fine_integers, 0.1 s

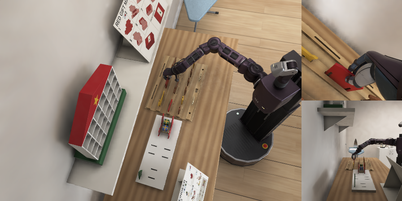R 460 -551 90, -1 0 -100, 65 -76 -1, 2, tips 12 32 104, 19 46 105, 3 46 105, -10 58 103, -23 59 92. Base. Camera 953 283 1794, -16 -40 -90, -85 52 -8
45952,-55127,8983,-29437,-10863,63,157,1224,3201,10434,1870,4635,10500,274,4602,10509,-1041,5801,10256,-2328,5927,9153,0,0,0

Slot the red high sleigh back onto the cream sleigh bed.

45935,-55152,9255,-29438,-10863,58,6,1179,4500,9954,1819,4159,10324,330,4075,10239,-1044,5852,10259,-2315,5985,9177,10,-9,0
